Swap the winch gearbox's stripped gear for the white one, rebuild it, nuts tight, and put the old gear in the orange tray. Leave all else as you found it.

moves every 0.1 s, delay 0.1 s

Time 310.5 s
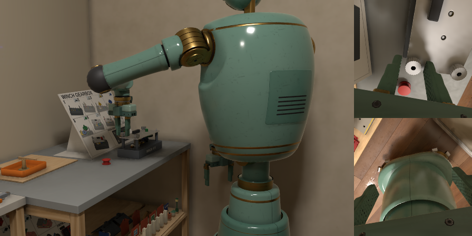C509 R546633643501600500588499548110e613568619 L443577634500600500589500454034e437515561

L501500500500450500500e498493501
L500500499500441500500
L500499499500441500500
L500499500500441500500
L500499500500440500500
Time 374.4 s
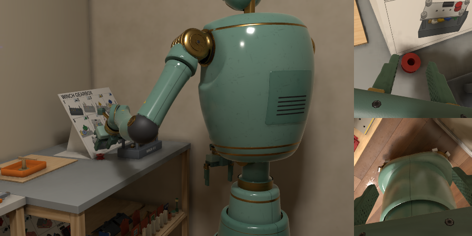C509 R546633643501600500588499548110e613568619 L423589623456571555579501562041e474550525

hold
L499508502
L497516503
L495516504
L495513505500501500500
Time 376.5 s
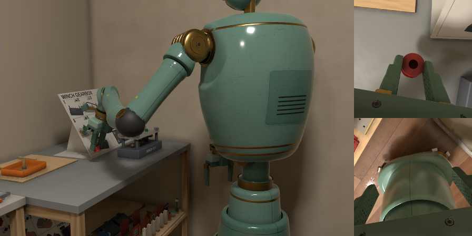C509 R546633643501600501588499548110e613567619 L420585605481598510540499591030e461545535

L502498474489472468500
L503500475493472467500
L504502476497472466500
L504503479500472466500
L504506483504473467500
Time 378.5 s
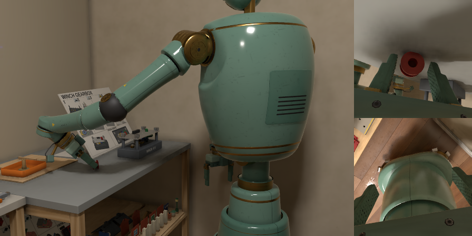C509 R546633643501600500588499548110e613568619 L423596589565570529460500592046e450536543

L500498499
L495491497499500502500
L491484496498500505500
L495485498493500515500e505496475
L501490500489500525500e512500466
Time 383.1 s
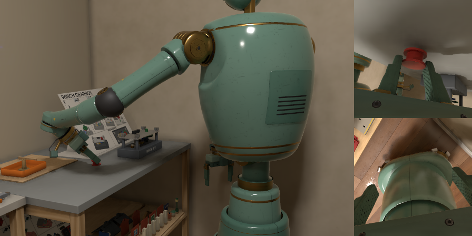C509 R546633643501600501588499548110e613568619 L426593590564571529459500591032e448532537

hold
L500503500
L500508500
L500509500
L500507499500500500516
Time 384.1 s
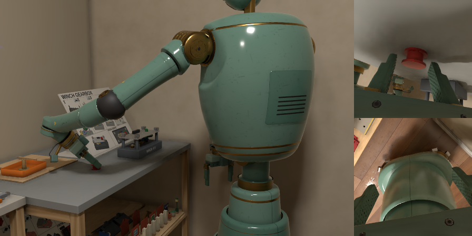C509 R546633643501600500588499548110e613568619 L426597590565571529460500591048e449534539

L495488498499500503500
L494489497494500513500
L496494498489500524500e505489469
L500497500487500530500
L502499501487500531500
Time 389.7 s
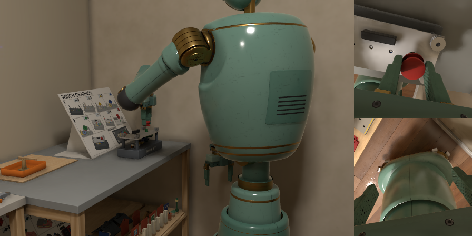C509 R546633643501600500588499548110e613568619 L466571663499600500542500591032e457534593

L499509499
L500507499
L500507500
L500506500
hold
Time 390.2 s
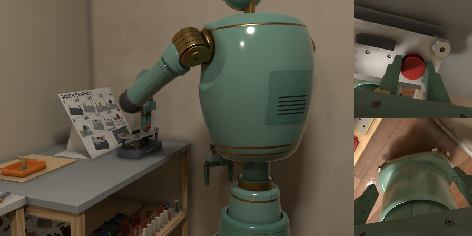C509 R546633643501600500588499548110e613568619 L465576663500600500541500591032e458537592

hold
hold
L500504499
L500507499
L500509499
L500511499
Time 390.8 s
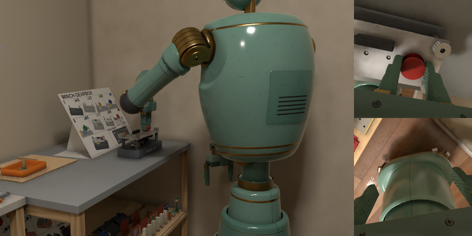C509 R546633643501600501588499548110e613568619 L466577663500600501542500591032e459537592

L500511499
L500510499
L500506499
L500500499
L500495499
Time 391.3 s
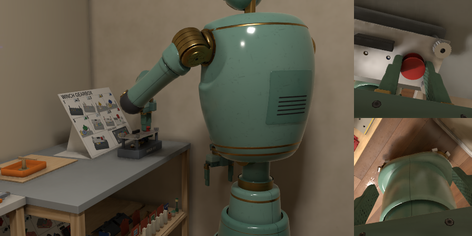C509 R546633643501600501588499548110e613568619 L466577663500600500542500591032e459537592

L500491499
L500490499
L500492500
hold
hold
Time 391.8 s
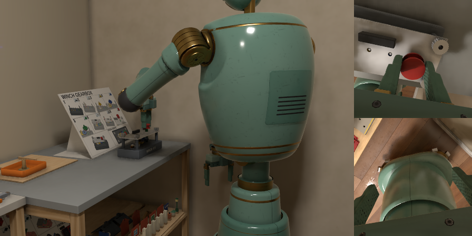C509 R546633643501600500588499548110e613568619 L466574663500600500542500591032e457535593

L500501500e504504500
L500505499
L500508499
L500507500500500500524
L500504500
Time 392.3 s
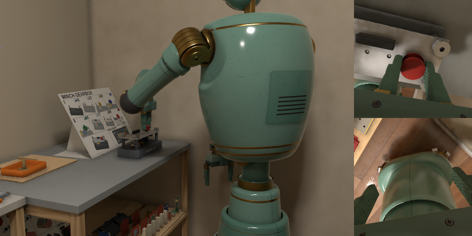C509 R546633643501600500588499548110e613568619 L466576663500600500541500591032e459537592

L500501499
hold
L500498500
L501488500
L501476499
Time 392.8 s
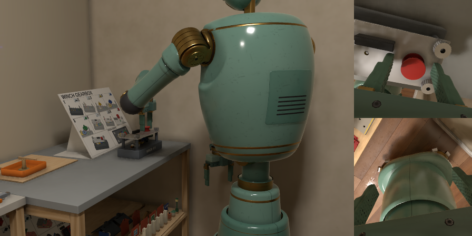C509 R546633643501600500588499548110e613568619 L466576663500600500541500591056e459538592

L502466495
L504461490
L509467478e473469489
L514477468
L514487466499500499500
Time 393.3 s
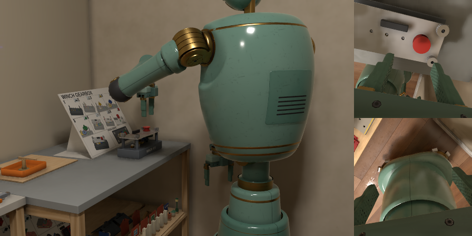C509 R546633643501600500588499548110e613568619 L468559657499600501541500591056e449526591

L512493471
L507497483
hold
hold
hold
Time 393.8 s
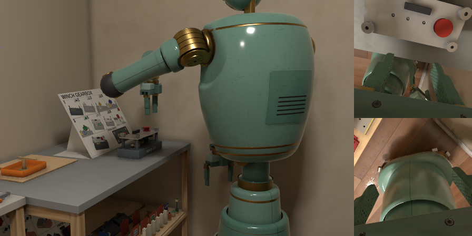C509 R546633643501600500588499548110e613568619 L472556647500600500541500591056e443521583

hold
hold
hold
hold
hold
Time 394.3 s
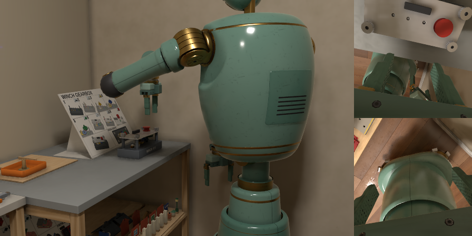C509 R546633643501600500588499548110e613568619 L472556647500600500542500591056e443521583

hold
hold
hold
hold
hold
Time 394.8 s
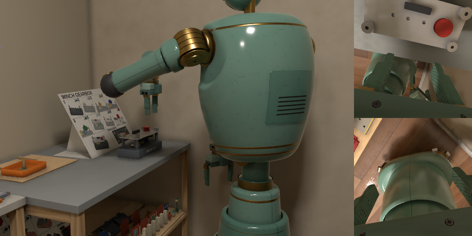C509 R546633643501600500588499548110e613568619 L472556647500600500542500591056e443521583

done
